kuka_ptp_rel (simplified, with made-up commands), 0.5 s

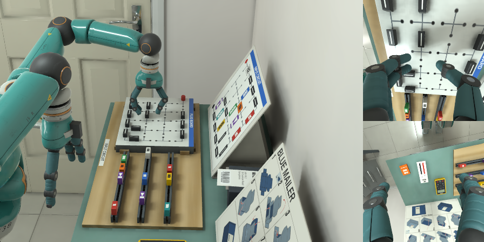R joints 148 71 -74 107 131 -107 -14, 372 -146 305, 0 0 -100, 0 100 0, 126, tips 0 -75 146, 12 74 147, -12 74 147. L joints 102 116 -78 102 -72 88 19, 396 513 92, -4 -1 -100, 99 14 -4, 46, tips 0 32 146, 12 -31 146, -12 -31 146. Torso joints 390. Base. Camera 730 -906 931, -13 84 -52, 99 16 2

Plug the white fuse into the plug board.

L: PTP_REL {A1 0.96, A2 -9.09, A3 6.35, A4 10.96, A5 -1.63, A6 0.45, A7 21.42}
L: GRIP(45.8)
